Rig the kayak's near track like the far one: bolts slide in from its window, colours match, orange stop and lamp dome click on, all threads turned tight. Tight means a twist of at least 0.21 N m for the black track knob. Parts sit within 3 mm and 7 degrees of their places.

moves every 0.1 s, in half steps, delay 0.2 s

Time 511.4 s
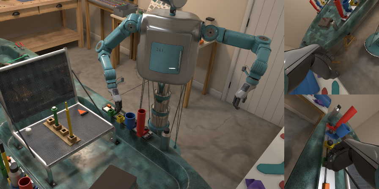C534 R478761592500600500553500415020t522528624i524561625m506565625e443695677 L649707545525595519575469559040t515481624i524426625m506426626e685648613

R496500500500400500500t497497500i500504500m500504500
R498498499500406500500m500502500
R500498500501440498500
hold
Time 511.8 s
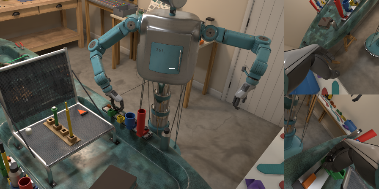C534 R477761592500600500592500462027t520525624i524565625m506569625e437692665 L649707545525595519575469559040t515481624i524426625m506426626e685648613

hold
Rt496503500i500498500m501497500
Rt496505500i500496500m501495500
Rt497500500m500495500
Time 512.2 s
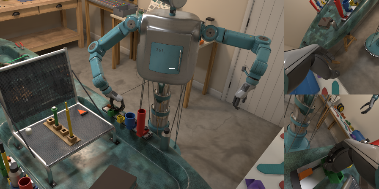C534 R477761592500600500598500479028t519524624i524566625m506569625e438692659 L649707545524595519575469559040t515481624i524426625m506426626e685648613

Rt498500500i500496500m500495500
Ri500501500m500495500
R500500500500498500500m500495500
Rt500511498i499495499m500497498
Rt501519495i499491498m499493496
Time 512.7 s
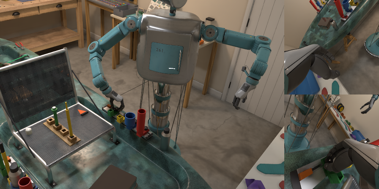C534 R477761592500600500598500478023t516525625i524563625m507563626e438692659 L649707545524595519575469559040t515481624i524426625m506426626e685648613

R498500499500504500500t501513496i499494498m499495497
R500500500500526500500t501515496i499494498m500494497
R500500500500548500500t501517496i498492498m500492497
R500500500500560500500t503519494i498491497m500491496
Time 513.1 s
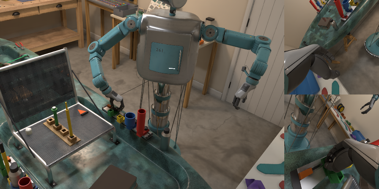C534 R477761592501600500598500478020t516527624i524562625m506563625e438692659 L649707545525595519575469559040t515481624i524426625m506426626e685648613

R499500497500562500500t505522493i498490496m499489495e502498548
R498500496500562500500t507525492i498490497m499487495
R498500496499562502500t507525492i498490497m499486494
R498500496499562502500t509525492
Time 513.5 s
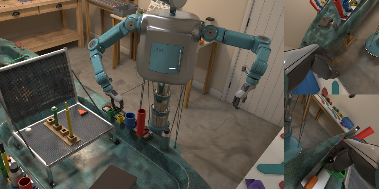C534 R477761592501600501582500442019t512528624i524560625m507564625e437691668 L649707545524595519575469559040t515481624i524426625m506426626e685648613

R498500496500558500500i498490496m499486494
R497500498500538500500t513525492
hold
Rt517525491m498485493
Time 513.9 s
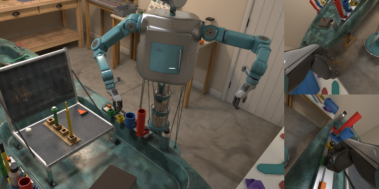C534 R477761592501600500547500412018t507529623i524559625m507564625e443695678 L650707545524595519575469559040t515481624i524426625m506426626e685648613

hold
Rt511519494i497492497m499489495
R498500499500498500500t502506499i499497499m501496499
R498500499500490500500t498499500i500499500m501501500
